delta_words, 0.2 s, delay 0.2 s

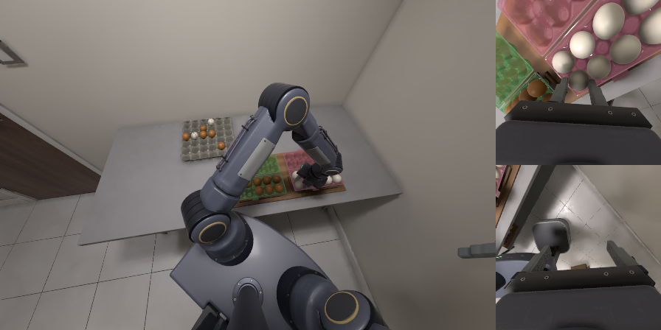R 527 411 -7, 0 100 0, 82 0 -57, 110. L 248 702 339, -18 97 14, 78 22 -58, 40. Base. Head 35 58. Camera 1567, 0 85 53, 100 0 0

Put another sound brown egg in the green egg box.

R right 0 tipaway 0 L up 10 open 12 E500500
